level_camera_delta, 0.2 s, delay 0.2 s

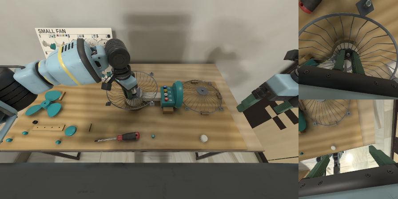R 351 290 172, 0 100 1, 100 0 -3, 110. L -102 402 315, 0 100 0, -71 0 70, 20. Base. Head 0 55. Camera 516, 0 82 58, 100 0 0

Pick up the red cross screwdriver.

L495455496500500500500 B500500500
